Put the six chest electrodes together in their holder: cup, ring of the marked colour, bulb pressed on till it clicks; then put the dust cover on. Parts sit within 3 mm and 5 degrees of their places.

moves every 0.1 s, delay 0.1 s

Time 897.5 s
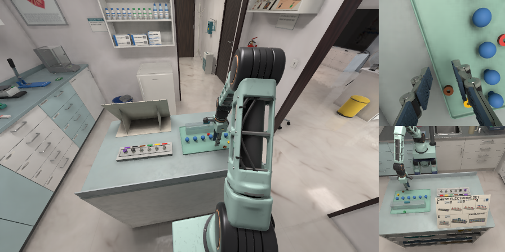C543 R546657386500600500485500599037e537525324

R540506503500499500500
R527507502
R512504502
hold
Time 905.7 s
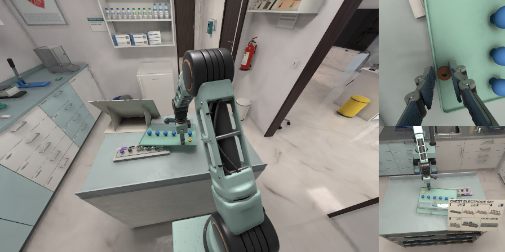C543 R486654381501600500487500599026e510525321

R448491496
R447492497e475506495
R446492496500499501500e474508495
R447491496
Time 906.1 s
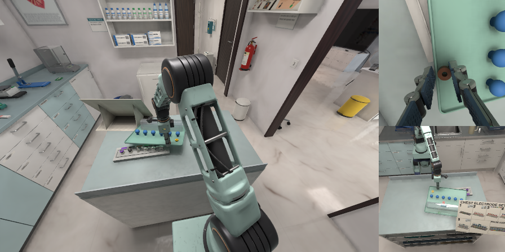C543 R463651379501600500487501599027e499528319

R448491496
R448492497
R447493496
R448494496
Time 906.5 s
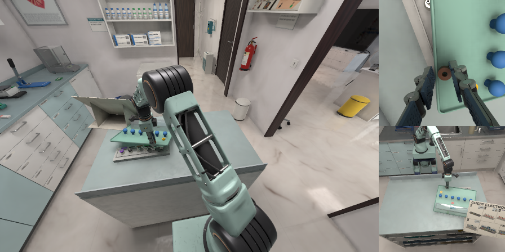C543 R441648377501600499487501599027e489533318

R450495496
R462500497
R476504499
R490503500501499501500
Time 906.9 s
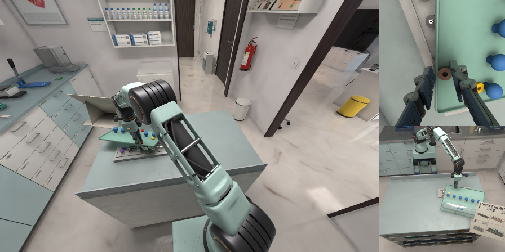C543 R422647376501600499487501599028e479542318

hold
hold
hold
hold
hold
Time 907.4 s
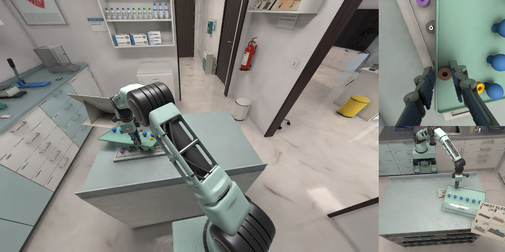C543 R421648376500600500488500599028e477543318

hold
hold
hold
hold
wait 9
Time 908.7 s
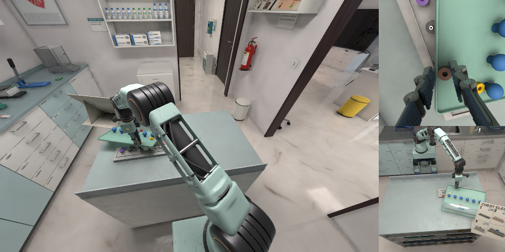C543 R421648376500600500488500599028e477543318

hold
hold
hold
hold
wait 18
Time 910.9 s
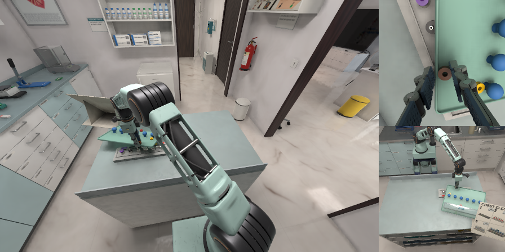C543 R421648376500600500488500599028e477543318

hold
hold
hold
hold
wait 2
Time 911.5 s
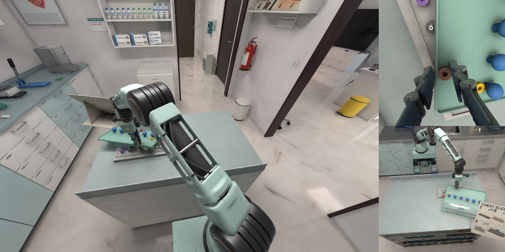C543 R421648376500600500488500599028e477543318

hold
hold
hold
hold
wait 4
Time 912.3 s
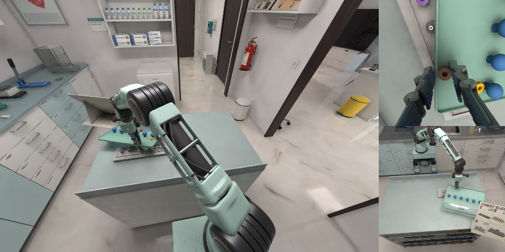C543 R421647376500600500488500599027e477543318

hold
hold
hold
hold
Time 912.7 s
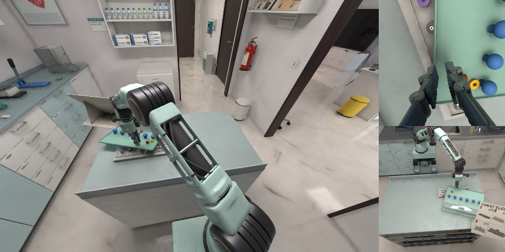C543 R421647376500600500487500599016e477543318

hold
hold
hold
hold
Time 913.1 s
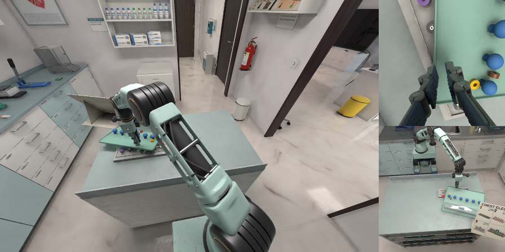C543 R421647376500600500487500599016e477543319

hold
hold
hold
hold
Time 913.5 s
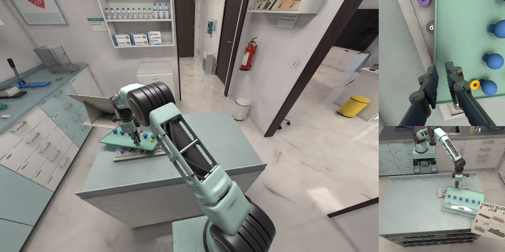C543 R421647376500600500487500599016e477543319

B500501500
B500503500
B500506500
B500509500
B500511500
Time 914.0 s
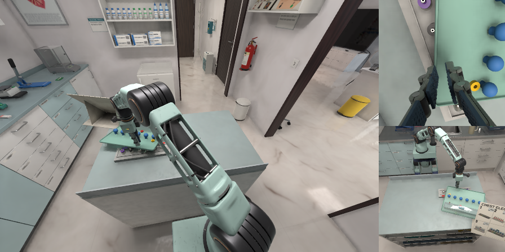C543 R421647376500600500487500599016e478543319

B500513500
B500516500
B500518501
B500520501
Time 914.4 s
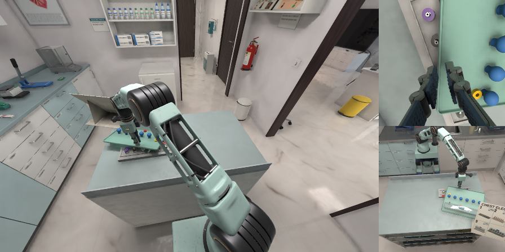C543 R421647376500600500487500599016e478543319

B500522500
B500525500
B500527500
B500529501
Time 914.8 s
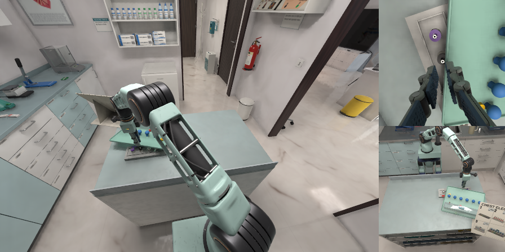C543 R421647376500600500487500599016e479543319

B500530501
B500532500
B501533500
B501535501
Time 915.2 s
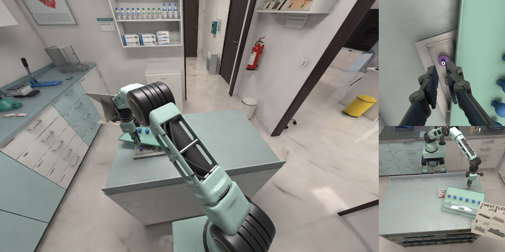C543 R421647376500600500487500599016e479543319

B500536501
B500537500
B500538500
B500539501
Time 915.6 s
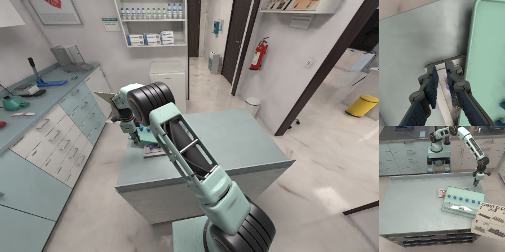C543 R421647376500600500487500599016e479543319

B500540501
B500540501
B500540500
R500500500 B500540500
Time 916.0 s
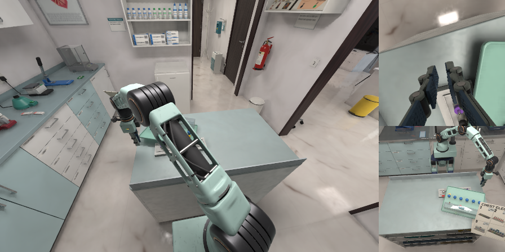C543 R421647376500600500487500599016e480543319

B501540501
B501540501
B500539501
B500539500
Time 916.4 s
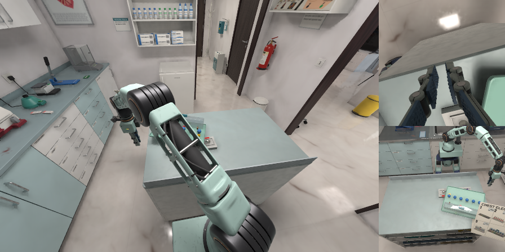C543 R421647376500600500487500599016e480543319

B500538500
B500537500
B500536501
B500535501
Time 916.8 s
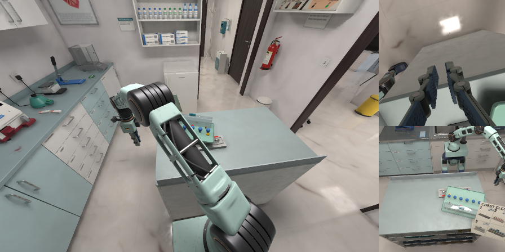C543 R421647376500600500487500599016e479543319

B500534501
B500533500
B500531500
B500529500
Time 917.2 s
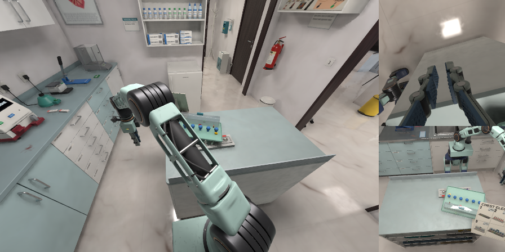C543 R421647376500600500487500599016e479543319

B500527501
B500525501
B501523500
B501521500
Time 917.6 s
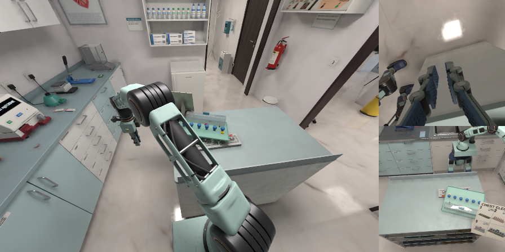C543 R421647376500600500487500599016e479543319

B500518500
B500516500
B500514500
B500511501
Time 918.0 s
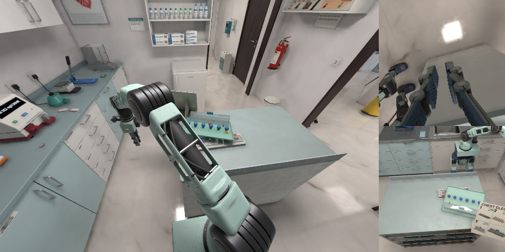C543 R421647376500600500487500599016e478543319

B500509501
B500506500
B500504500
hold
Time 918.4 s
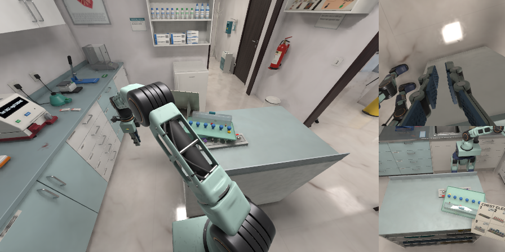C543 R421647376500600500487500599016e478543319

hold
hold
R508492507501502500516
R515484515502505500500
R520479520505510500500
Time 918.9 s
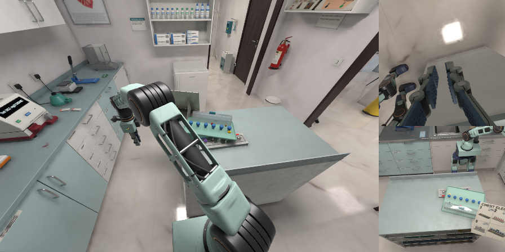C543 R422646377500600501488499599018e478542318

R521479521507514499500
R520479520508517499500
R519480519508517500500
R518482519508517500500
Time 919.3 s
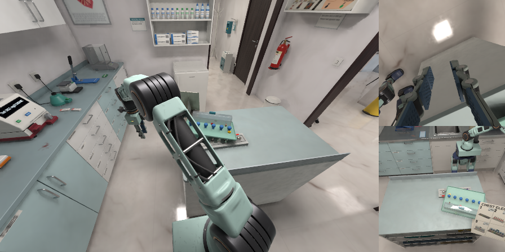C543 R430637386502600510507490599032e482536316

R518482518509517501500
R518484519509517501500
R520485520509517502500
R520489521509517502500
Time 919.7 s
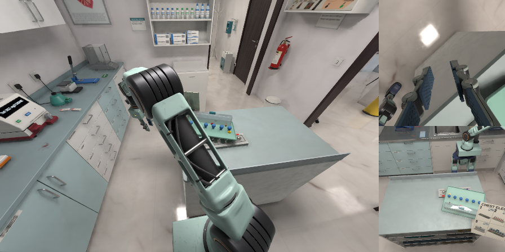C543 R438629394504598521532479592032e483531312

R521491521509516503500
R521493521509516503500
R523495522509516504500
R522498522510516505500
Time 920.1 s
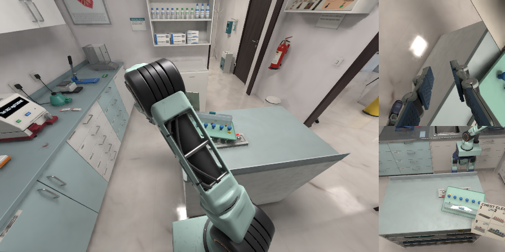C543 R447625403506594533555470578032e484529310

R522500522510516505500
R522501522510516505500
R522502522510515505500
R522502522510515506500
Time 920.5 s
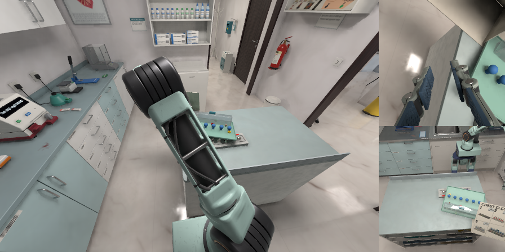C543 R457625413508589544574465557032e484528309

R522501522510515507500
R522501522510514508500
R522501522510514508500
R523502522510514508500
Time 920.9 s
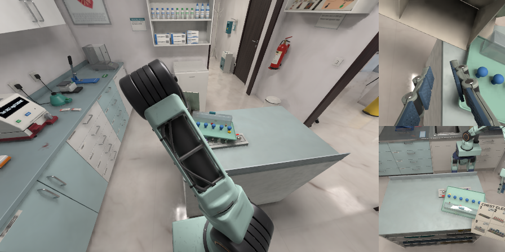C543 R467626423510583555588467534032e483530309

R522502522510514508500
R522501522510513509500
R522501521511513509500
R522501522511513510500
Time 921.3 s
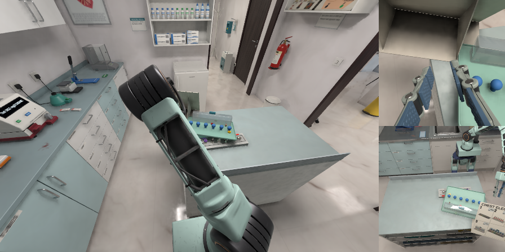C543 R476626432512576564597477510032e481533311

R521501522511512510500
R525501525511511510500
R527502526510510510500
R525502524507507507500
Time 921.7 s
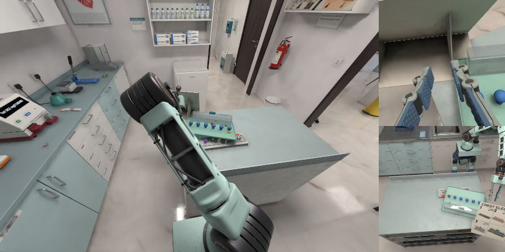C543 R486627442514567573599492489032e479538315

R519501519504504504500
R511501510
hold
hold
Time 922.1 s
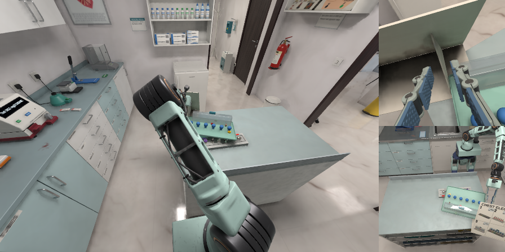C543 R495628451514563576598500481032e482541321

hold
R500506509
R500513518
R502518522
